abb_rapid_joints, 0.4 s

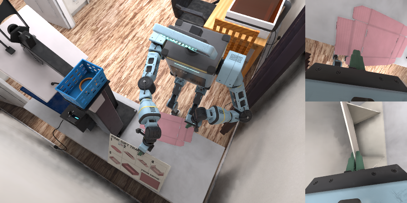R joints 107 -10 -79 32 -131 79 136, 720 -23 1003, 49 -20 -85, -87 -1 -50, 3. L joints 38 39 -44 131 -141 89 70, 362 143 824, 23 -27 -94, 15 -94 31, 0. Torso joints 454. Base. Camera 882 226 2178, -38 -27 -88, -49 87 -6
T_ROB_R: MoveAbsJ [106.5,-10.0,-79.5,32.4,-130.6,78.6,136.4], vmax, fine, tool0;
T_ROB_R: g_MoveTo 2.8;
T_ROB_L: MoveAbsJ [38.0,39.1,-43.7,130.7,-141.0,88.9,70.2], vmax, fine, tool0;
T_ROB_L: g_MoveTo 0.0;
Set_torso [453.8];
Set_base [0.0,0.0,0.0];

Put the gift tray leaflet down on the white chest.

T_ROB_R: MoveAbsJ [106.7,-11.0,-79.7,30.5,-130.6,78.7,135.6], vmax, fine, tool0;
T_ROB_R: g_MoveTo 17.7;
Set_base [0.1,0.2,0.0];
